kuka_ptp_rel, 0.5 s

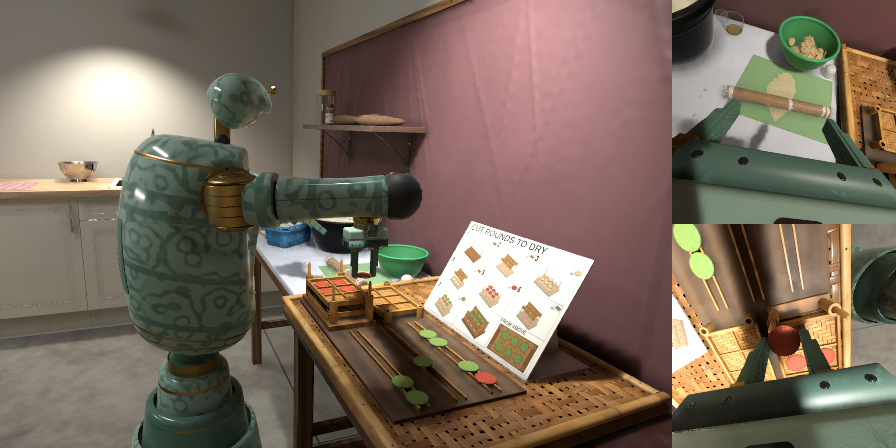R joints 104 26 -99 109 -118 100 142, 435 -75 187, -1 -2 -100, -100 0 1, 42. L joints 39 98 -52 136 39 -51 -90, 461 403 203, 77 4 -64, 5 -100 -1, 110. Torso joints 289. Base. Camera -45 -1102 563, 35 91 -21, 93 -35 3

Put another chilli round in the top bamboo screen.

R: PTP_REL {A1 -6.33, A2 -5.97, A3 -3.61, A4 -4.45, A5 -4.05, A6 -5.70, A7 5.10}
R: GRIP(41.4)
L: PTP_REL {A1 -0.12, A2 -0.17, A3 -0.20, A4 -0.17, A5 -0.36, A6 0.10, A7 0.10}
SET_torso({t1 1.4})
